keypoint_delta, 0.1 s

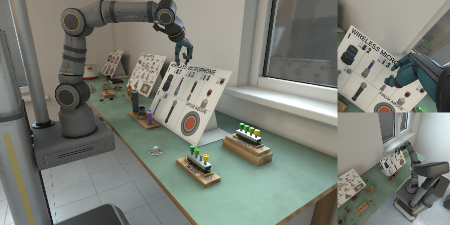R 55 93 879, -11 97 23, 84 -3 54, 14, tips 13 21 104, 13 58 105, 5 37 62. Base. Camera 379, 0 33 94, 100 1 0

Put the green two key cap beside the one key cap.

R462498586503503491501503493t500500500i500500500m500499500 B500500500
